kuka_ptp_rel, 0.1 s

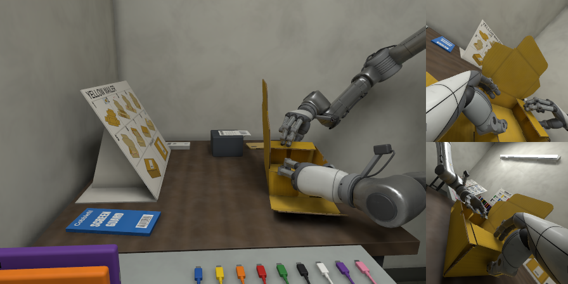R joints 35 45 -70 78 3 16 42, 663 -130 76, 35 42 -83, 37 75 54, 58, tips 12 13 134, 26 88 136, 7 88 135, -11 43 71. L joints 33 37 -73 76 55 25 78, 649 66 77, 5 -98 -18, -100 -4 -4, 57, tips 13 -14 133, 26 -87 136, 7 -88 136, -11 -43 71. Torso joints 857. Base. Camera 773 759 315, 14 -96 -26, -99 -15 1

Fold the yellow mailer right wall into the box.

R: PTP_REL {A1 2.55, A2 0.12, A3 -3.10, A4 -1.33, A5 -0.14, A6 0.99, A7 1.12}
R: GRIP(53.7)
R: SET_thumb({thumb_x -0.5, thumb_y -1.3, thumb_z 0.0})
R: SET_index({index_x -0.1, index_y -3.4, index_z 0.0})
R: SET_middle({middle_x 0.0, middle_y -3.6, middle_z 0.0})
L: PTP_REL {A1 0.04, A2 -0.02, A3 -0.07, A4 -0.10, A5 -0.01, A6 0.07, A7 0.08}
L: GRIP(58.2)
